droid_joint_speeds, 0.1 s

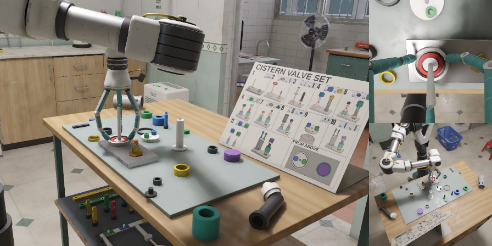R joints 77 51 -85 121 -102 89 17, 382 -139 857, 0 0 -100, -60 -80 0, 63, tips 0 -38 199, 33 19 199, -33 19 199. Torso joints 345. Base. Camera -204 -1025 1240, 66 68 -31, 72 -69 3

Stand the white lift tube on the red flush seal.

[0.03, 0.00, 0.02, 0.02, 0.04, 0.03, 0.01, 0.63, 0.000, 0.000, 0.000, 0.000, 0.000, 0.000, 0.000, 0.000, 0.000, 0.000, 0.000, 0.000, 0.00]
